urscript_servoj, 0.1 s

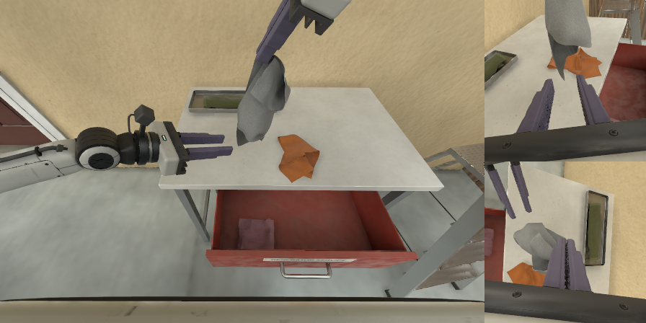R joints 112 33 -79 100 94 -80 -18, 515 -40 1182, 45 34 -83, 89 -9 44, 3. L joints 65 61 -83 121 74 -19 -1, 481 51 970, 44 -79 -43, -87 -49 0, 38. Torso joints 366. Base. Head 0 52. Camera 145 0 1328, 62 0 -79, 0 -100 0
servoj([1.9520, 0.5713, -1.3791, 1.7492, 1.6373, -1.3994, -0.3130]) # right
rq_move(250) # right
servoj([1.1354, 1.0667, -1.4510, 2.1119, 1.2841, -0.3242, -0.0256]) # left
rq_move(180) # left
set_torso([0.366])
set_base([0.000, 0.000, 0.0000])
set_head([0.0016, 0.9067])

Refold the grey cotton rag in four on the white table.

rq_move(244) # right
servoj([1.1122, 1.0607, -1.4469, 2.1071, 1.2582, -0.2853, -0.0204]) # left
set_base([0.000, 0.000, -0.0001])
set_head([0.0016, 0.9085])
